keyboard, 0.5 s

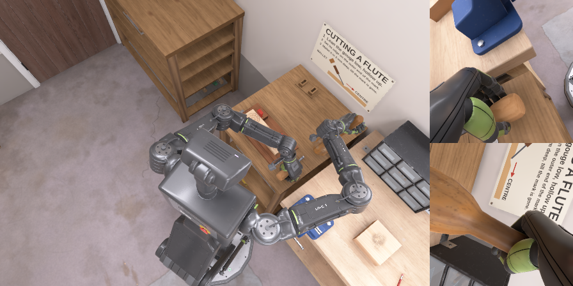R 588 1216 608, 82 51 -24, 21 12 97, 0, tips 14 49 119, 21 44 123, 4 42 123, -12 47 122, -27 47 108. L 293 1383 471, -18 97 18, -68 -25 69, 32, tips 7 -20 124, 21 -66 125, 5 -67 125, -12 -67 122, -27 -62 109. Base. Camera 2278, -2 91 42, 100 2 0

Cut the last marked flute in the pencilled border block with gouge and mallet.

R> d1 w4 L> a1 f1 w2 x15
